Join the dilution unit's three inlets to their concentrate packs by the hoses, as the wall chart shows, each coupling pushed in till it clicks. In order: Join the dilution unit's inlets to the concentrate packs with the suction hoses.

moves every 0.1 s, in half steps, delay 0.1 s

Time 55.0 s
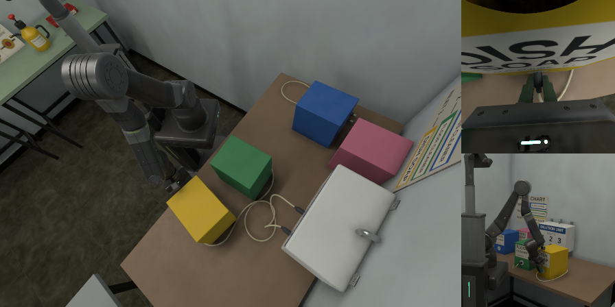C564 R420726299531589467427500432016e410581334

hold
R504500495
R498498504
R496498505
R498498504
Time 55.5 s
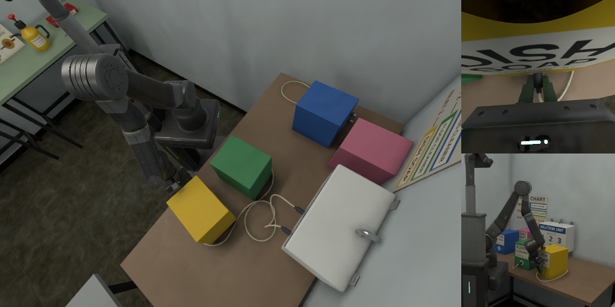C564 R420726299531589467427500432016e410581334

hold
hold
R498498504500500500523
hold
hold
hold
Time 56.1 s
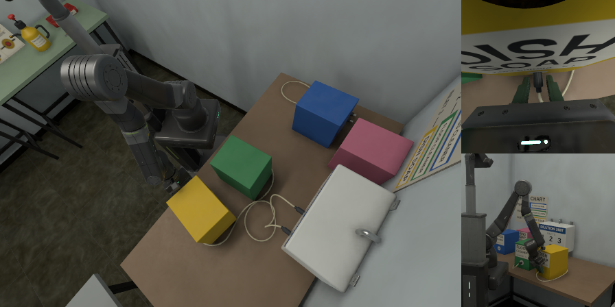C564 R420726299532589467427500432039e409581334

hold
R502500501
R499490506
R496472514
R496450522
R502432534
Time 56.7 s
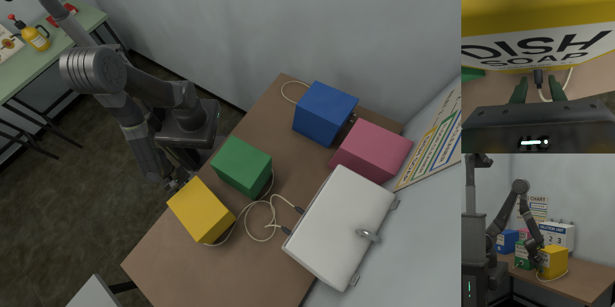C564 R419722301532589466427500432039e409579337

R512420541
R523414546
R535414547
R545416545
R556420540
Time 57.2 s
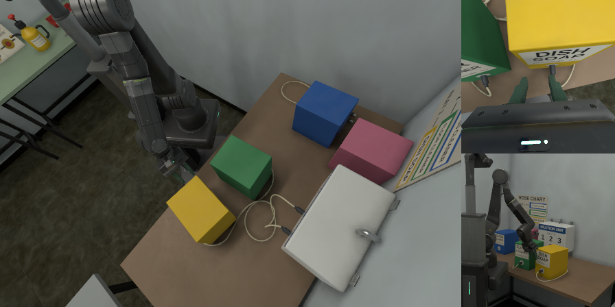C564 R424700312531589466427500432039e417565370

R567426536502500501500
R576434531
R583442526
R592454521
R598464517503498499500
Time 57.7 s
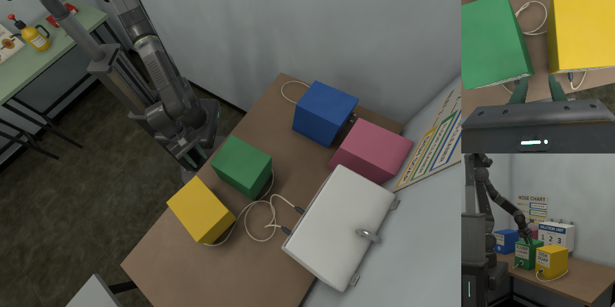C564 R444682321530589467427500432039e413563403

R603472515
R605478516503498499500
R606484519
R606488519503498499500
R603492524503496499500
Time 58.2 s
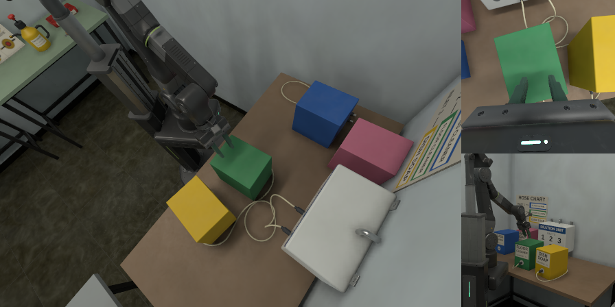C564 R472675326530590469428500431039e409563400

R604496529
R601496534503498499500
R599496538503498499500
R597498543
R597500548503498499500
